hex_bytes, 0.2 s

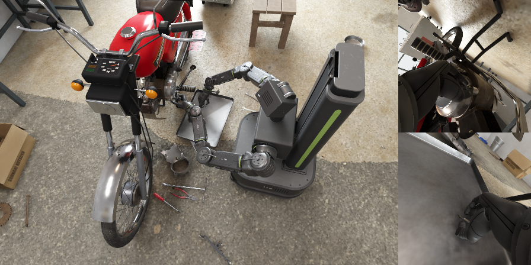R -73 1547 1054, 9 99 -12, -81 1 -59, 9, tips 15 24 90, 15 55 91, 5 36 62, -8 33 56, -18 33 50. L -261 1272 922, -98 -4 21, -20 -23 -95, 5, tips 13 -27 104, 13 -52 106, 6 -37 59, -8 -34 52, -18 -33 46. Base. Camera 1551, -7 88 47, 100 7 0

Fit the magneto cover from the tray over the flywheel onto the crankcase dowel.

800800800800800800E528008008008008008008008008008008008008008008008008008007F77FD7EDEF78008008008067F2801800800800800801811800800800800800800
